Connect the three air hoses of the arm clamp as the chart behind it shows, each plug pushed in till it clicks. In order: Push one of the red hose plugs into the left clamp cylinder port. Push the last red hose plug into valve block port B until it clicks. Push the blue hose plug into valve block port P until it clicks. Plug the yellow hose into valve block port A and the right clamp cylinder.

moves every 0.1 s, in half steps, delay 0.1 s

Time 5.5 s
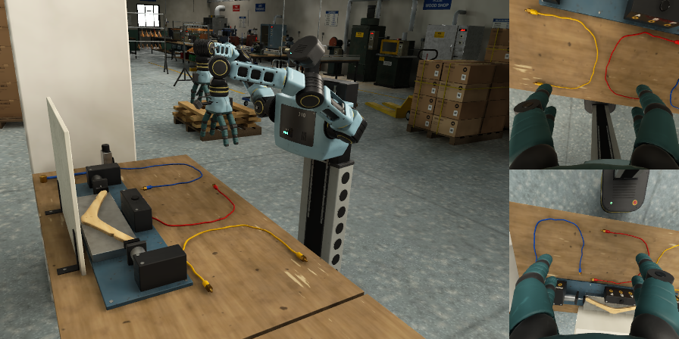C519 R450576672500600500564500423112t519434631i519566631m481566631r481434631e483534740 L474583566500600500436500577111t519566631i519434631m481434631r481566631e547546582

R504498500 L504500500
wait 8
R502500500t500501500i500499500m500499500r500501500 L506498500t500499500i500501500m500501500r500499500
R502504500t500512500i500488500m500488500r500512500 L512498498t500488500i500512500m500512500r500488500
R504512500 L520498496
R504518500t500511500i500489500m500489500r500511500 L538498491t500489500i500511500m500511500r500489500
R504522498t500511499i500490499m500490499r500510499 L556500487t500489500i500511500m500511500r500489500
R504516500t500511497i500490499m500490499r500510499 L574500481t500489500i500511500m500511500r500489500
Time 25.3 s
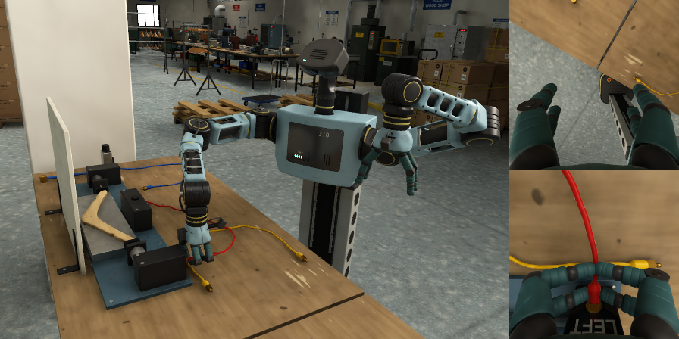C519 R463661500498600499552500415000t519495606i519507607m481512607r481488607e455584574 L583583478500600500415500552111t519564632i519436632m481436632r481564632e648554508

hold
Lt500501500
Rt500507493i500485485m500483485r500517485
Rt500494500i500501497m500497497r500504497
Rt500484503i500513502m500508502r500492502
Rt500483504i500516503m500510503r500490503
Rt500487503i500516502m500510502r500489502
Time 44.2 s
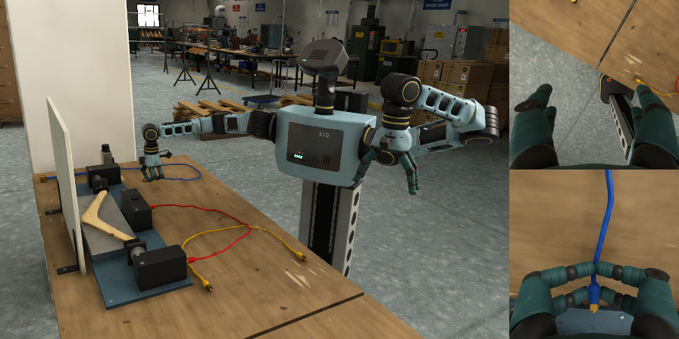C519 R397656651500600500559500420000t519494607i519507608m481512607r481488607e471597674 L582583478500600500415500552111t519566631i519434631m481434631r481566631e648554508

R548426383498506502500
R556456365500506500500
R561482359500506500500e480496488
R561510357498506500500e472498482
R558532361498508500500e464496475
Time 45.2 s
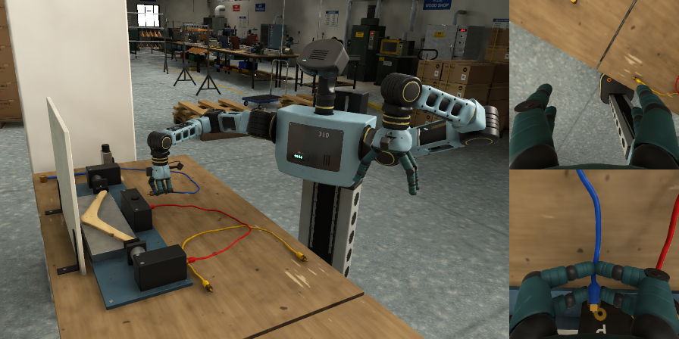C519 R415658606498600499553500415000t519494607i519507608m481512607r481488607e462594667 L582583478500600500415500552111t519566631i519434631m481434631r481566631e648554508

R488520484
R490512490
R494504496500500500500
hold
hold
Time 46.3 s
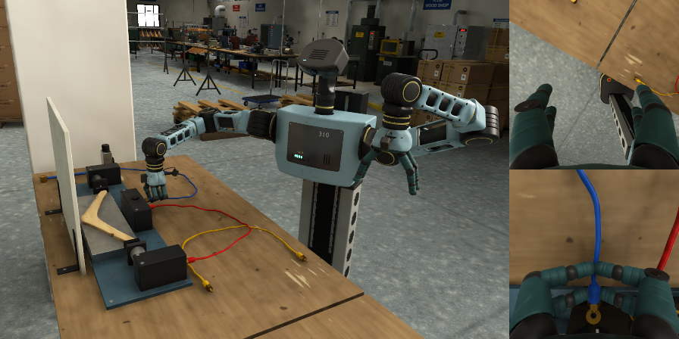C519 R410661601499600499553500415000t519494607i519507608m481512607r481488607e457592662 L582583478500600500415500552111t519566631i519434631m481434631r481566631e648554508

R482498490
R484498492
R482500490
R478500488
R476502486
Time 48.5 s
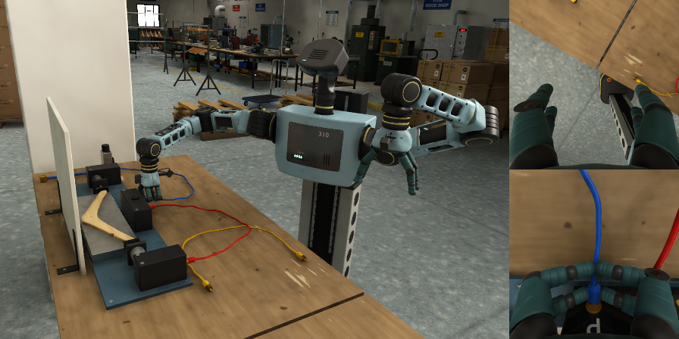C519 R407660599498600499552500415000t519494607i519507608m481512607r481487607e454590659 L582584478500600500415500552104t519560632i519439632m481439632r481561632e648554508

R504474500t500487501i500512501m500507501r500493501 L502524502t500489499i500511499m500511499r500489499
R504450498500498500500t500485502i500514502m500509501r500492501 L504518500t500489500i500511500m500511500r500489500
R508430492500494500500t500487502i500514502m500509501r500492501 Lt500489496i500511497m500511497r500489497
R518430472500486500500t500495501i500507501m500505501r500496501 L504504500t500488488i500512490m500512490r500488490
R531444447502476500500t500500501i500502501m500501501 Lt500483482i500514485m500514485r500486485
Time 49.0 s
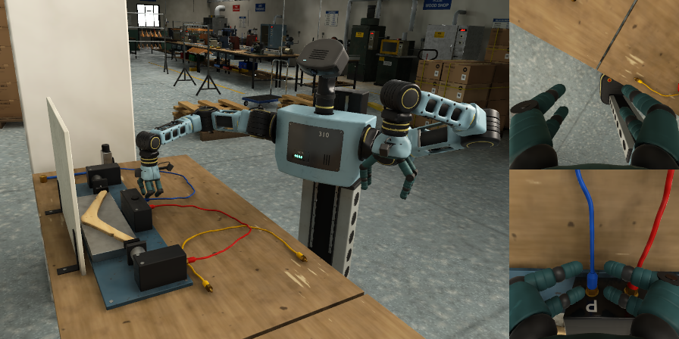C519 R408651598498600499555500416027t519478609i519521609m481521609r481479609e454590660 L583587478500600500415500552068t519542627i519457629m481457629r481543629e649556508

R550464411502462500500i500499500 Lt500486485i500515484m500515484r500485484
R566482383502450500500t500501500 Lt500490489i500512487m500512487r500487487
R578492363500442498500 Lt500492494i500510491m500510491r500490491
R585496353500438498500 Lt500500499i500502499m500502499r500498499
R589498350498434498500e452458387 Lt500494497i500511495m500511495r500490495
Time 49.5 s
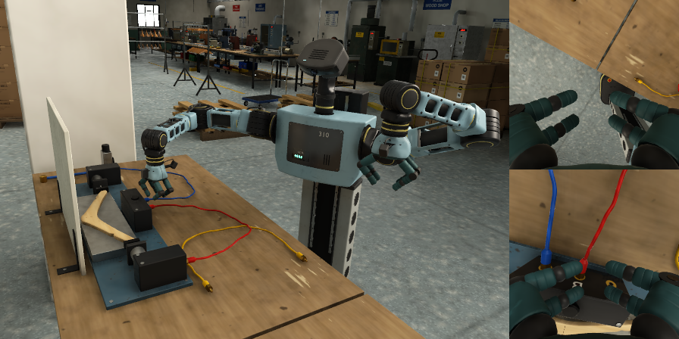C519 R420647575499600500579501439025t519479609i519521609m481521609r481479609e446585647 L582587478500600500415500552034t519525610i519474611m481474611r481526611e649556508

R589500348498434498500e456454371 Lt500497499i500502498m500502498r500498498
R589500348498434498500e466450363 Lt500497499
R587498348500434500500e477460350 Li500500499m500500499r500500499
R587498348500434500500e491466346
R589498346498432500500e505476342 Li500501500m500501500r500499500
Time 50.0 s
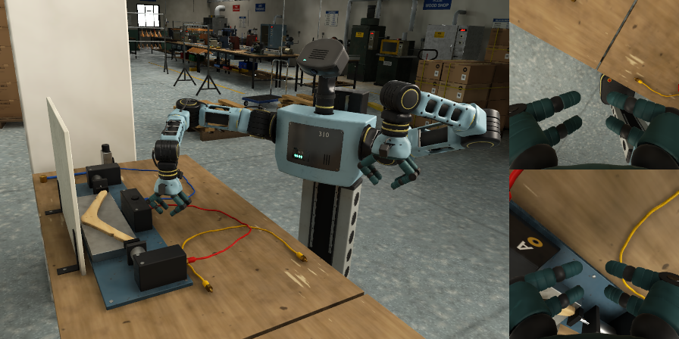C519 R438647544499600500598501481025t519479609i519521609m481521609r481479609e440576619 L582587478500600500415500552028t519522609i519477609m481477609r481523609e649556508

R589500346498432498500e519488340
R589498346498432498500e533496343
R589500346498434498500e549502341
R589500346498434500500
R587502348498436500500
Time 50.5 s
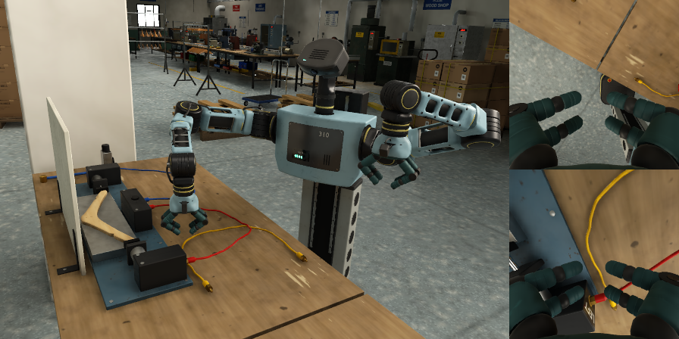C519 R456647513500600501596499528025t519479609i519521609m481521609r481479609e448575587 L582587478500600500415500552028t519522609i519478609m481478609r481522609e649556508

R583504353496438500500
R572516375496446500500
R558528401496456500500
R539542437498472500500
R521550464498484500500
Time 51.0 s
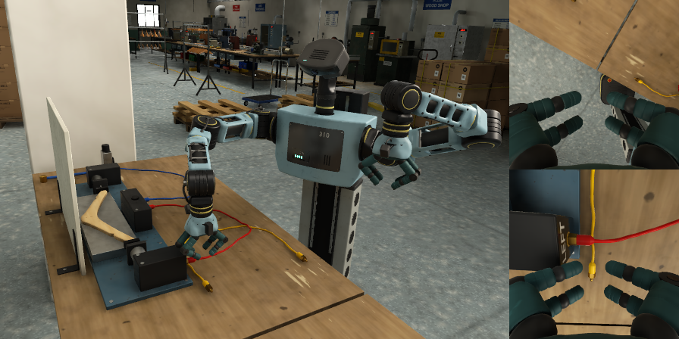C519 R470651489500600501580499559025t519479609i519521609m481521609r481479609e465582564 L583587477500600500415500552028t519522609i519478609m481478609r481522609e649556508

R508546486e526526478
R500536496e514514492
hold
L500498504
R500502502
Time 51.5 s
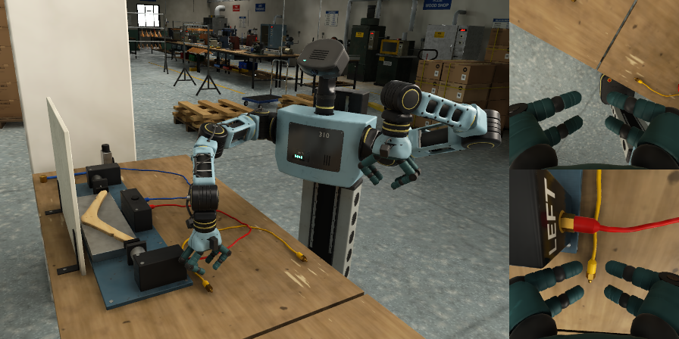C519 R472657487500600501579499562025t519479609i519521609m481521609r481479609e468585562 L583587477500600500415500552028t519522609i519478609m481478609r481522609e649556508

hold
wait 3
R498498504
R496498506
hold
hold
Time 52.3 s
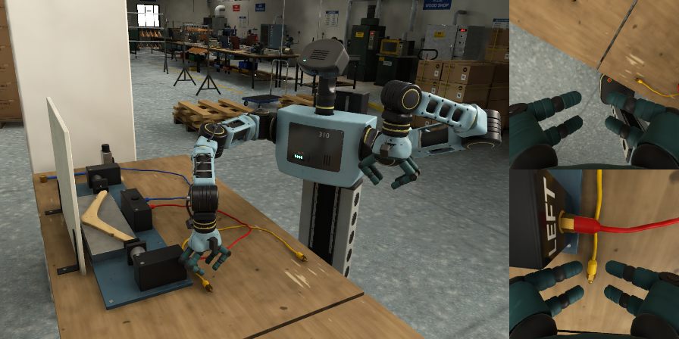C519 R471658487500600501579500562025t519479609i519521609m481521609r481479609e468585562 L583587478500600500415500552028t519522609i519478609m481478609r481522609e649556508

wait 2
L498500504
L488506510502502502500
L470518519508504506500
L445534533516506512500
L419550551524508520500e476496484
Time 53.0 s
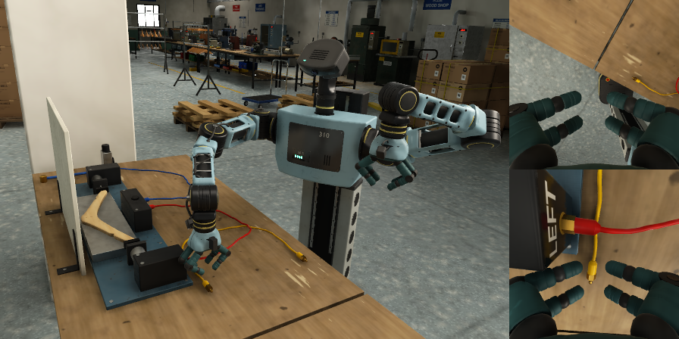C519 R471657487500600501579500562025t519479609i519521609m481521609r481479609e468585562 L579590480497600504416496553028t519522609i519478609m481478609r481522609e648556507

L395564574536508527500e468498479
L376574600545504531500e460502473
L362580626559498535500e453510467
L353580651571488537500e445518461
L349574671583476535500e439526457
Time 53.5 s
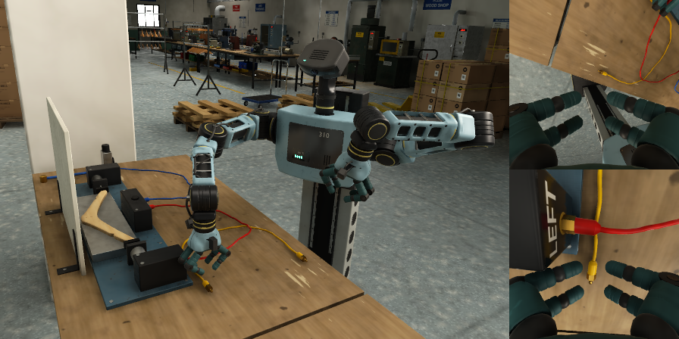C519 R471658487500600501579500562025t519479609i519521609m481521609r481479609e468585562 L553604500477591535421462548028t519522609i519478609m481478609r481522609e639556501

L351566683595460530500e433538455
L355560683604444520500e429550455
L365558674610428504500e427566455
L377566656612412484500e421576459
L396586634609400460500e423592463
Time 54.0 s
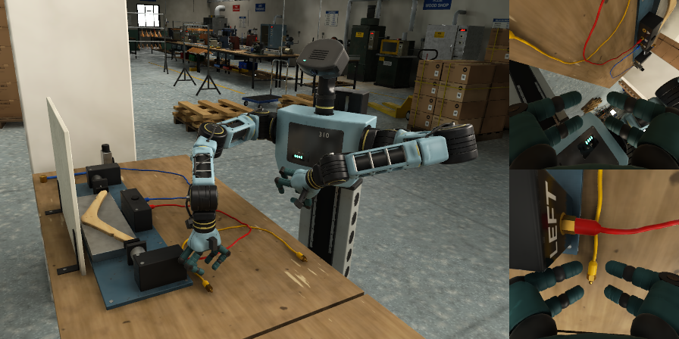C519 R471658487500600501579500562025t519479609i519521609m481521609r481479609e468585562 L522616536447548570421442480028t519522609i519478609m481478609r481522609e624565492

L422612613601392436500e427606471
L452636593594390412500
L481646570584386395500e438610491
L503644542578382383500e448602499
L520628510572376377500e458590505
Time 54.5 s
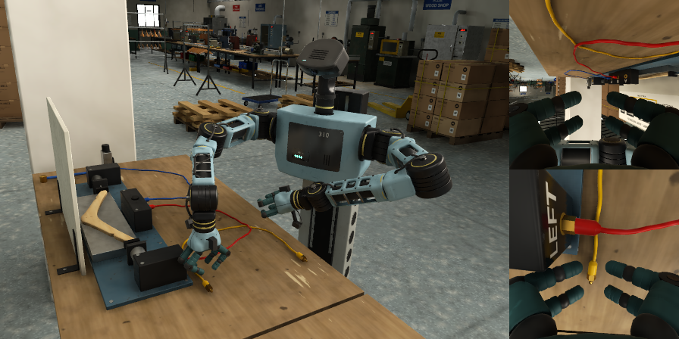C519 R471658487500600501579500562025t519479609i519521609m481521609r481479609e468585562 L510641552424546546457519411028t519522609i519478609m481478609r481522609e610586488

L528600477568368381500e468574507
L535568449564360389500e474556510
L541538429558354399500e482542508
L551514423550352411500e486534508
L561496427541356421500e490530508
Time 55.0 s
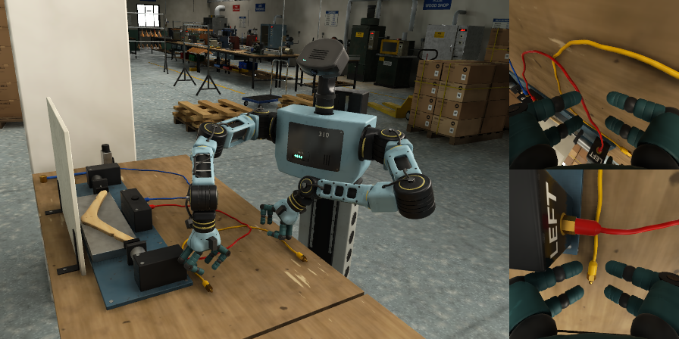C519 R471658487500600501579500562025t519479609i519521609m481521609r481479609e468585562 L517656542448585512568549446028t519522609i519478609m481478609r481522609e606598489

L569482437531366429500e492526506
L573474447523380436500e494522506
L571470459515396444500e492520506
L567468469509414452500e496516504
L556468477505430462500e496514504
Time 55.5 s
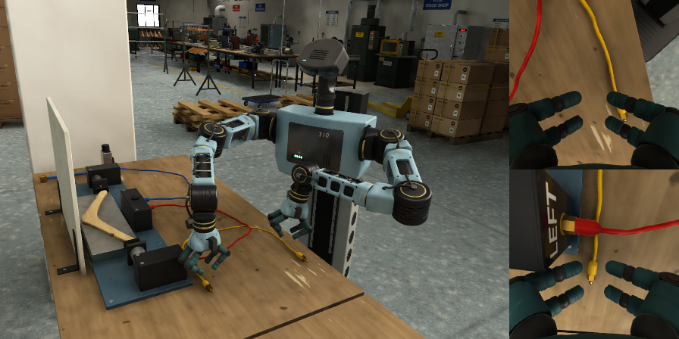C519 R471658487500600501579500562025t519479609i519521609m481521609r481479609e468585562 L532652531485599500596514525028t519522609i519478609m481478609r481522609e605602490

L546474483503448470500e496510504
L532480489500464478500e496506502
hold
hold
L502496500500496498500
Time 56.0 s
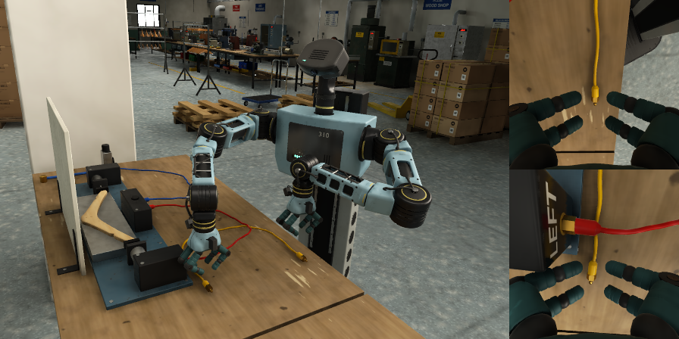C519 R471658487500600501579500562025t519479609i519521609m481521609r481479609e468585562 L539649529500600500588500548028t519522609i519478609m481478609r481522609e605604491

hold
hold
hold
R502514500498500502500m500499500 L500524502
R504528500498502502500t500502499i500497498m500496498r500503498 L500550502
R504542500498504500500t500501500i500499500m500499500r500501500 L502572504498502500500
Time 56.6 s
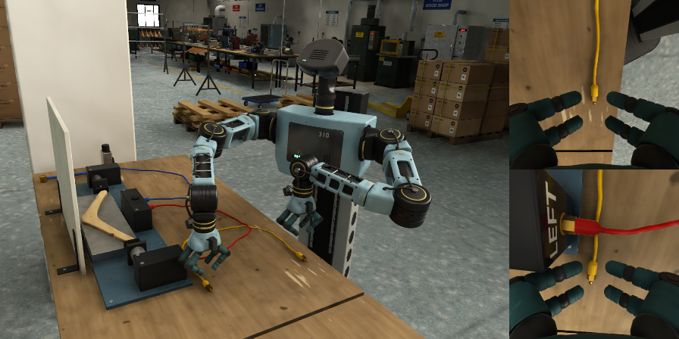C519 R471659487500600500579500562025t519479609i519520609m481520609r481479609e468586562 L539650529500600500587500549028t519522609i519478609m481478609r481522609e605605491

R506544502t500502499i500496498m500496498r500504498 L502580504
R506540504500504500500t500500501i500500501m500501501r500500501 L502578506
R508532506i500501501 L502568506t500495500i500505500m500505500r500495500
R510524508m500502501 L502554504
R512518510t500505500i500496500m500495500r500504500 L500542502t500495500i500505500m500505500r500495500
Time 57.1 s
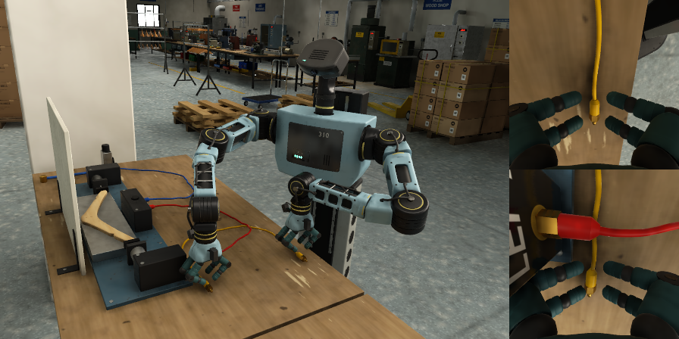C519 R472667487500600500580500560022t519481609i519519609m481519609r481481609e470590561 L539665529500600500588500548023t519519609i519480609m481480609r481520609e606611493

R512514510i500495500m500495500r500505500 L502530502t500495500i500505500m500505500r500495500
R512514510498498500500t500505500i500495500m500495500 L500522502t500495500i500505500m500505500r500495500
R508514508t500505500i500495500m500495500r500505500 Lt500495500i500505500m500505500r500495500
R506514506t500505500i500495500m500495500r500505500 Lt500495500i500505500m500501500r500499500
Rt500505500i500495500m500501500r500499500 Lt500495500i500505500
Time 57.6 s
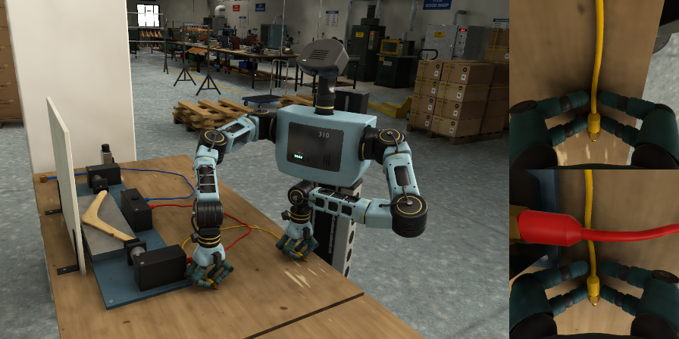C519 R474670489500600499580501560009t519488609i519513609m481513609r481486609e469591562 L539670529500600499588500548008t519512609i519487609m481486609r481514609e607613494

R502510504t500505500i500495500m500501500r500499500 Lt500495500i500505500m500499500r500501500
Rt500505500i500495500 Lt500495500i500505500
Rt500505500i500495500 Lt500495500
Rt500503498i500494497m500494497r500506497 Lt500497497i500506496m500506496r500494496
Rt500510491i500484486m500483487r500517487 Lt500490491i500516486m500518487r500482487
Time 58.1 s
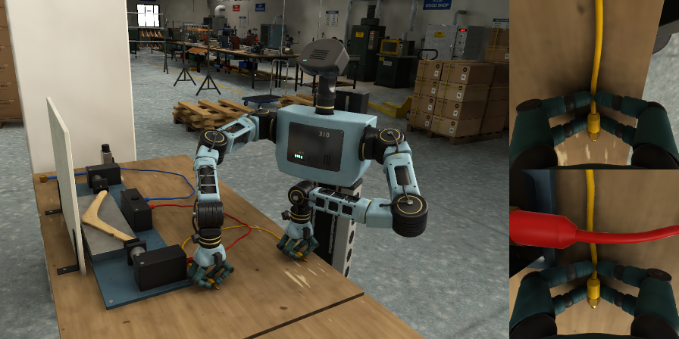C519 R474670489499600499580501560001t519492610i519509610m481514609r481484609e469591562 L539670529499600500588501548001t519507609i519490609m481485609r481515609e607613494

Rt500516484i500477475m500476476r500524477 L500506500t500485484i500523475m500524476r500476476
Rt500517482i500476472m500476473r500525474 Lt500483483i500524473m500524474r500476474
Rt500517483m500476474r500524475 Lm500524475r500476475
Ri500477473 Lt500484484
Ri500477474
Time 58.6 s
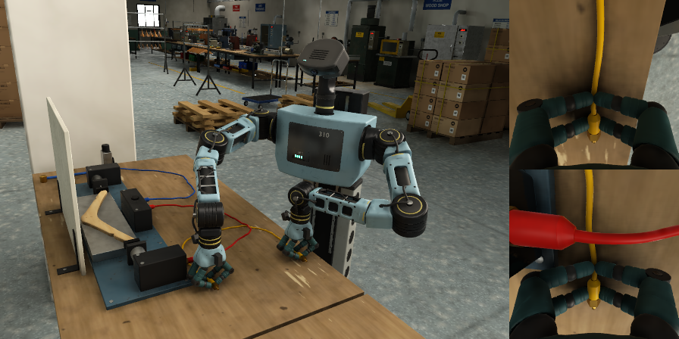C519 R474671489499600499580501560000t519493608i519508608m481512608r481487608e469591562 L539671529500600500588500548000t519506607i519493607m481488607r481512607e607613494

Li500522475m500523475
Le502508504
Le508530514
Le514550526
Le515560534
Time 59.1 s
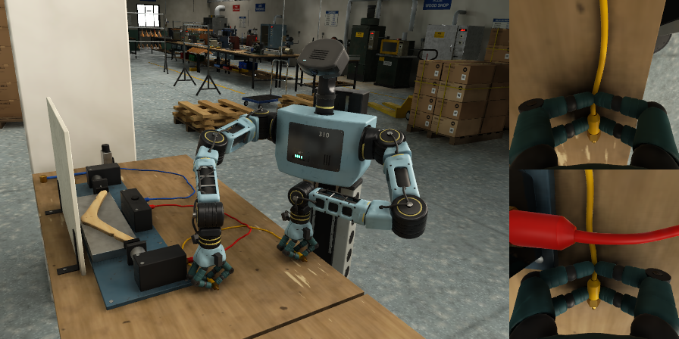C519 R474671489500600499580501560000t519493608i519508608m481512608r481487608e469591562 L539671529500600499588500548000t519506607i519493607m481488607r481512607e608616496

R500496502 L502496502
R500486502 L502484502
R506472502 L506472494
R518462500500502500500 L512464482
R538456501500506500500 L527460460
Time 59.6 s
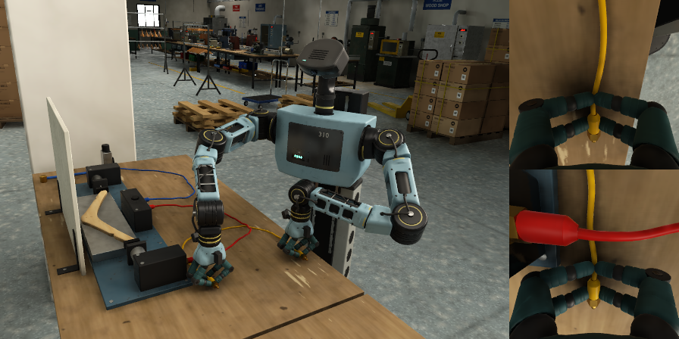C519 R475668489500600499580501560000t519493608i519508608m481512608r481487608e468590563 L540667528500600500588500548000t519506607i519493607m481488607r481512607e610620498

R558456499500510500500e510468490 L543460437
R578456499500516500500e516466484 L562460409
R590456500500520500500e522468482 L578460389500502500500
R598456504502524500500 L592462376
R598456508500528500500 L604464370
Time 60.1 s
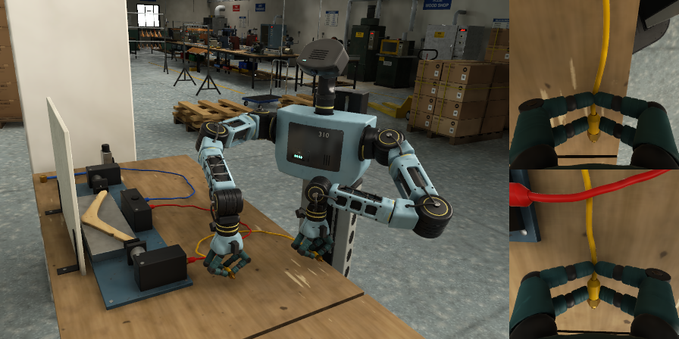C519 R490659489499600499586501551000t519493608i519508608m481512608r481487608e470583561 L552660510499600500588501547000t519506607i519493607m481488607r481512607e628611496

R592456516500532498500 L612464366
R586458522500534498500 L620462366498502498500
R576454527500538498500 L626458370
R569452533500542500500 L630454374498504498500
R559442541500548500500e502458504 L634446382
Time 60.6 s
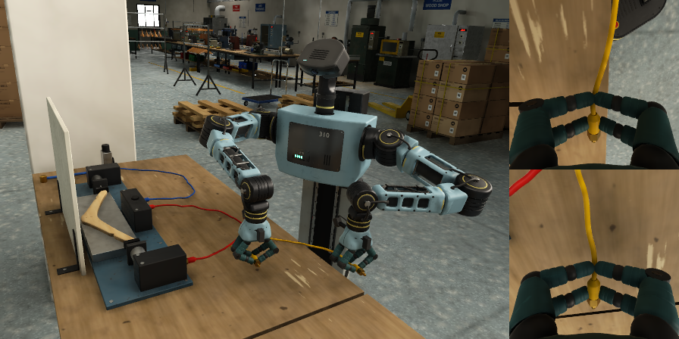C519 R507650493499600499596501528000t519493608i519508608m481512608r481487608e473577560 L577652484500600500589500546000t519506607i519493607m481488607r481512607e651596503

R551436549500552498500e496448512 L636436390498506498500
R543422557500556498500t500516484m500477475 L636420400498508498500
R535412563502560498500 L634406412498510498500
R529398571502564498500 L631392424498512500500
R523388574502566498500 L627382436500514498500
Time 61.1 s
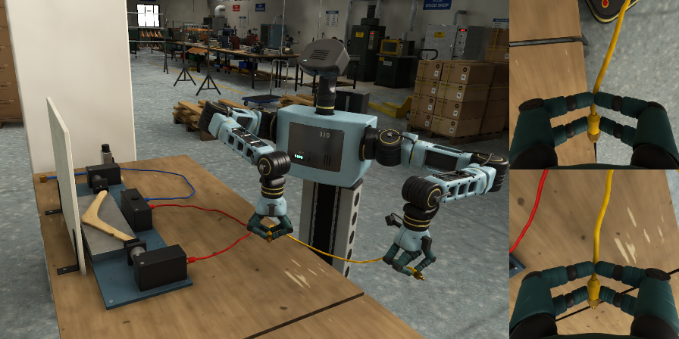C519 R516634504499600499599500489000t519494608i519508608m481512608r481487608e470565564 L605636463499600500591501541000t519506607i519493607m481488607r481512607e663584514

R517384576502566498500e483428548 L619376450500514498500
R513384574502564500500 L611374462500516498500
R509390570502558500500 L597380472500514498500
R505398564502552500500 L582390479500514498500
R503420550502540498500 L562414487500510498500
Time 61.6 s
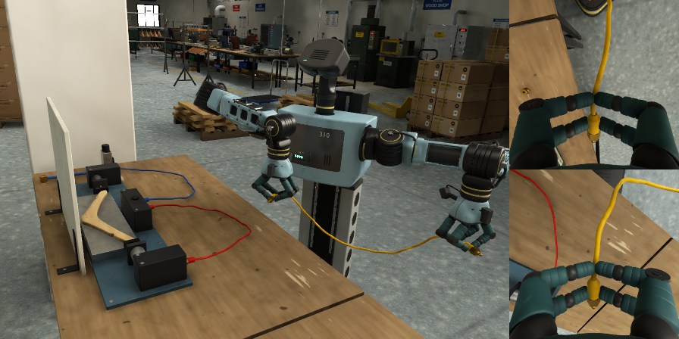C519 R519612518499600499586500449000t519494608i519508608m481512608r481487608e467551574 L628612455499600499595501532000t519506607i519493607m481488607r481512607e666580517

R499446534502528498500 L540442493500508498500
R500466522502518498500 L522466496
R498478516502512500500 L514478498
R500484512 L508484500500502498500
R500490508
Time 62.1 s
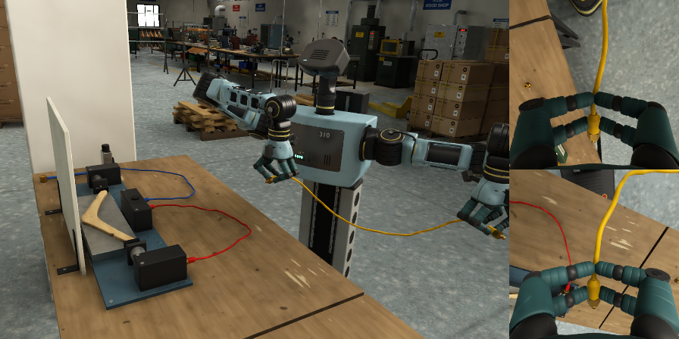C519 R519604522499600500577500437000t519494608i519508608m481512608r481487608e466548578 L634603453499600500596501528000t519506607i519493607m481488607r481512607e665581516

hold
hold
hold
Ri500477474
hold
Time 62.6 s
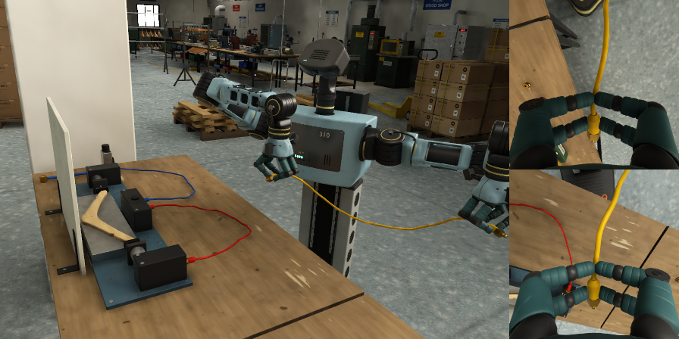C519 R519603523499600500577500436000t519494608i519508608m481512608r481487608e466548578 L634603453500600500596500528000t519506607i519493607m481488607r481512607e665581516

L500498504
hold
hold
hold
hold
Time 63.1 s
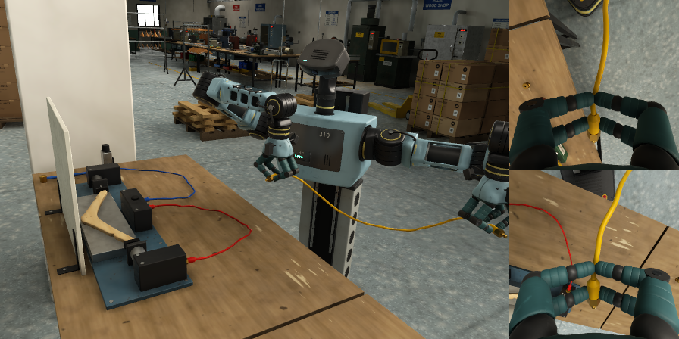C519 R519603523499600500577500436000t519494608i519508608m481512608r481487608e466548578 L634603454500600500596500528000t519506607i519493607m481488607r481512607e665581516

L500500504 B500499499
B501495492
B503486479
B504476464
R490500506498500498500 B505466451
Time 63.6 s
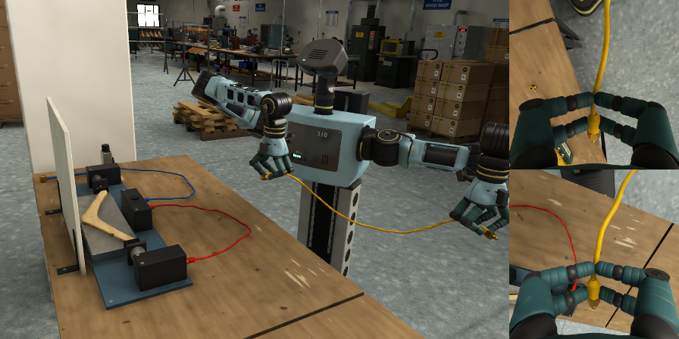C519 R510603527499600500573501432000t519494608i519508608m481512608r481487608e459548587 L621604452499600500598501522000t519506608i519493607m481488607r481512607e654581512

B506459440
B507454433
B507451429
B506451428
B506453431
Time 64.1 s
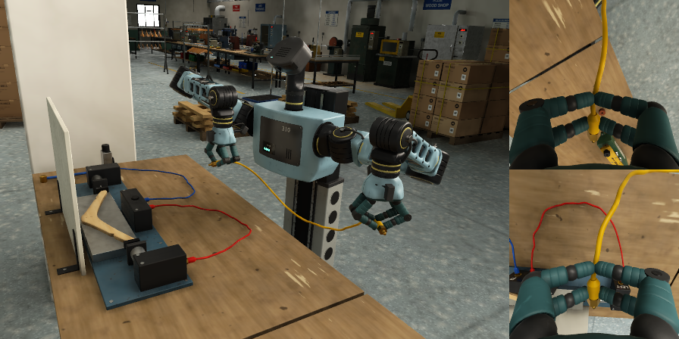C519 R470603556500600500554500416000t519494608i519508608m481511608r481487608e436548625 L559603455500600500600500497000t519506607i519493607m481488607r481512607e608581505

B506458438
L504498502 B505464447
B504473459
B503482473
B501492488
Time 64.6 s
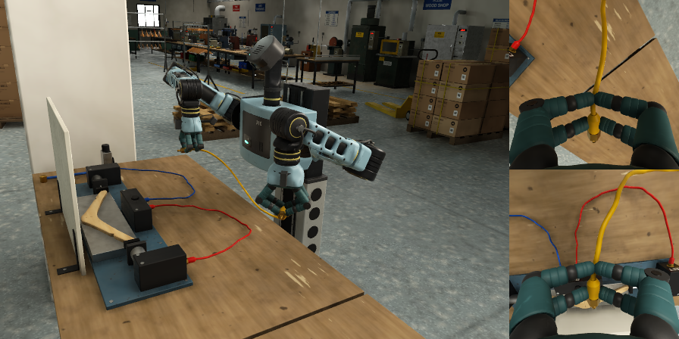C519 R447603583500600499538499408000t519494608i519507607m481511608r481487608e427547656 L516603468500600499598500479000t519506607i519493607m481488607r481512607e574580507

L506502496500500502500
hold
hold
hold
hold
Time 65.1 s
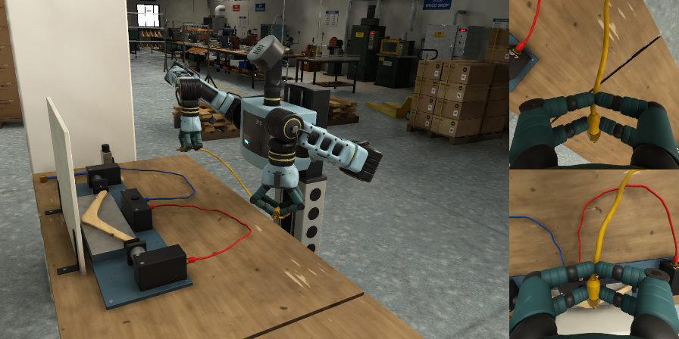C519 R448603582499600500538500407000t519494608i519507607m481511608r481487608e427548657 L516603467499600500598500479000t519506607i519493607m481488607r481512607e573580508

L498496506
hold
R502498502
hold
hold
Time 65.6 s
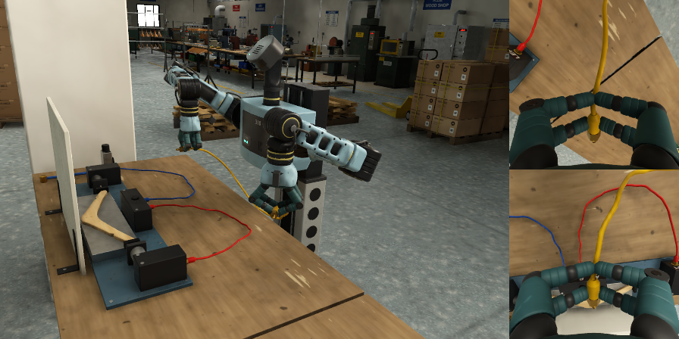C519 R448603582499600500538500407000t519494607i519507607m481511608r481487608e427548657 L516603467499600500598501479000t519506607i519493607m481488607r481512607e573580507

hold
hold
hold
hold
R494506514 L494504514500502500500
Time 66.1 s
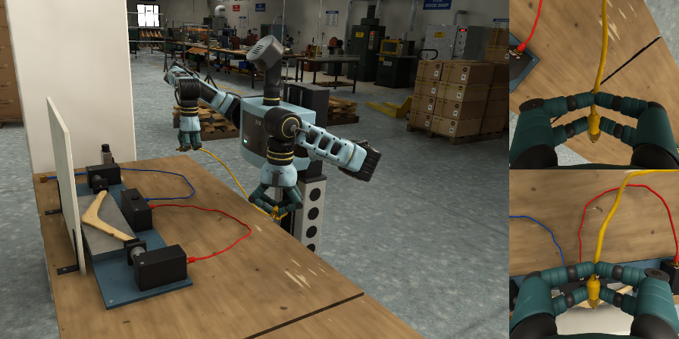C519 R447603583499600500538500407000t519494608i519507607m481511608r481487608e427548657 L516603467499600500598500479000t519506607i519493607m481488607r481512607e573580508

R484514528 L481510530500506500500
R463528553500498500500 L461524557500512498500
R443540579500496500500 L442536585500518498500
R422556605500494500500e474538608 L422548611500524500500
R410566622500494500500e480548626 L410558630500528502500
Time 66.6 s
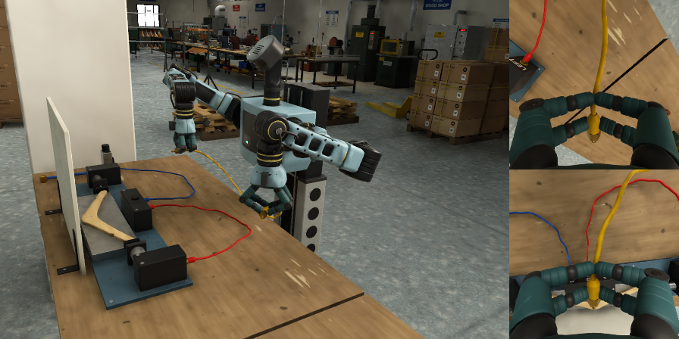C519 R439609593499600499540500408000t519494608i519507607m481511608r481487608e422552669 L507609478500600499596499471000t519506607i519493607m481488607r481512607e573581507

R406572630500494500500e490556634 L401564642500530502500
R404574634500494500500e502562634 L399566646500530502500
R404576636502494502500 L397568648502530502500
R402576636502494502500 L397568646502530500500
R402576636502494502500 L397568648502532502500
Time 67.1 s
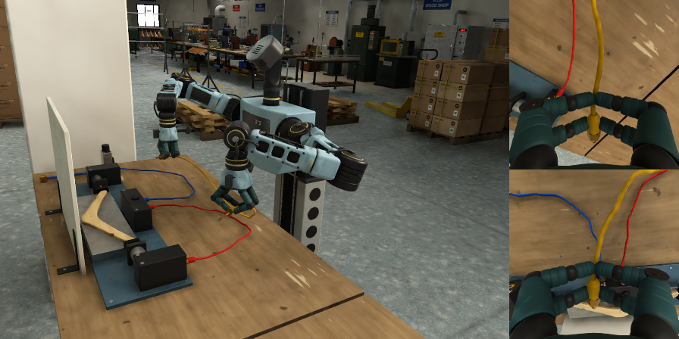C519 R418624619499600498544499410000t519494608i519507607m481511608r481487608e422565696 L486622506500600498588499452000t519506607i519493607m481488607r481512607e560589503

R400576636502494502500 L397566648502532502500
R400576636502494502500 L397566648502532502500e362556506
R400576638502494502500 L397566648500532502500e354540517
R402576638502494502500 L397566646500532502500
R402576638502492502500 L397568646500532502500
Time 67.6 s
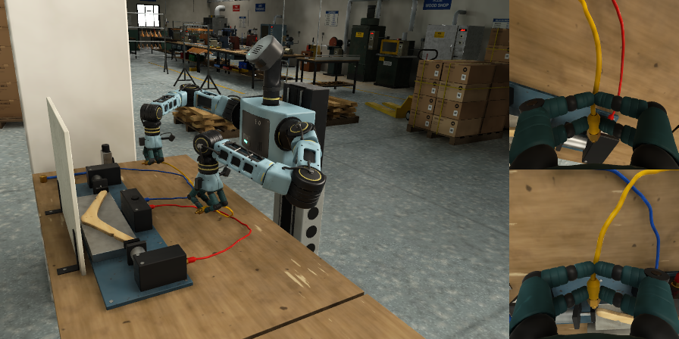C519 R397640645500600498547499412000t519494608i519507607m481511608r481487608e431578715 L465636535500600498575499434000t519506607i519493607m481488607r481512607e532600503

R402576636 L399568646500532502500
R404574630502494502500 L399568646500532502500
R414568614502494504500 L399566644500530504500
R430562593e500506498 L403566640500530504500
R449548561i500478475e492498488 L416562623500526504500
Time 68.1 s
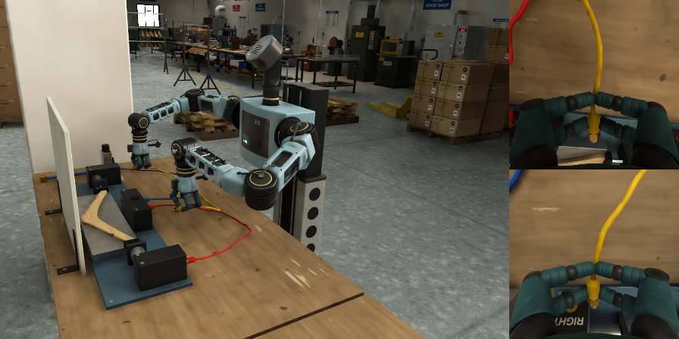C519 R378655670500600498551499414000t519494608i519507607m481511608r481487608e435583720 L443650563500600498559499419000t519506607i519493607m481488607r481512607e504608518

R463536533 L430556599502522504500
R472522509 L449544563502516504500
R478514496 L463534533
R486508492 L474524510
L478518498
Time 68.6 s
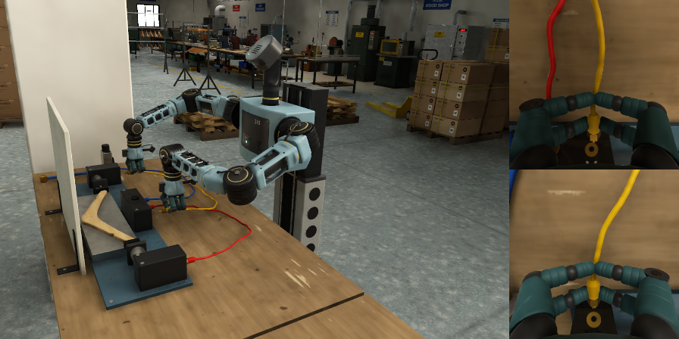C519 R372661673499600499552500414000t519494608i519507607m481511608r481487608e432582717 L432659576499600499550500413000t519506607i519493607m481488607r481512607e493610530

L486510494
hold
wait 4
R502496498
R504496496 L504498498
hold
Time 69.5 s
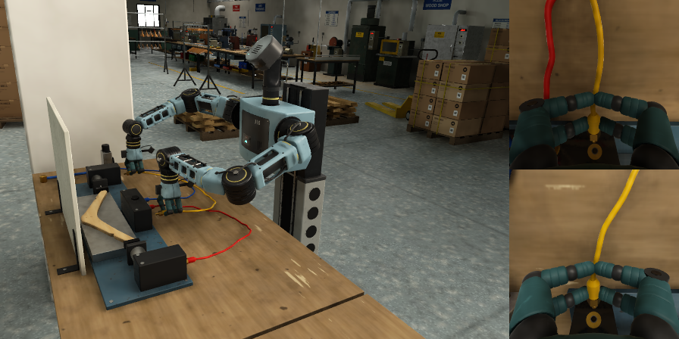C519 R372661673498600499552500414000t519494608i519507607m481511608r481487608e432582716 L430661576498600499550500413000t519506607i519493607m481488607r481512607e493610530

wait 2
R502498500
hold
L500500498
L492500492500502500500
L484498486
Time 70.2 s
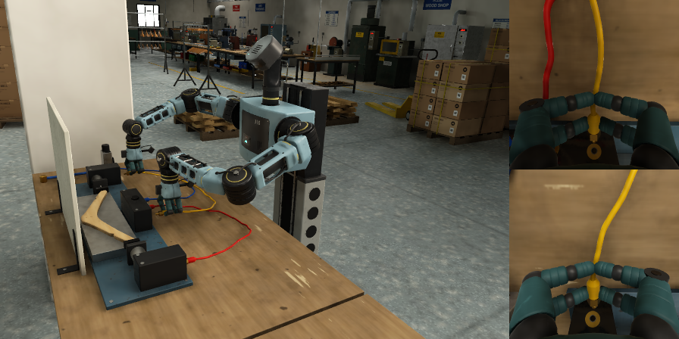C519 R372661672498600499552500414000t519494608i519507607m481511608r481487608e432582716 L430661575498600499550500413000t519506607i519493607m481488607r481512607e493610530

L478498484
L478498486
L480498488
L482498488
L484498490
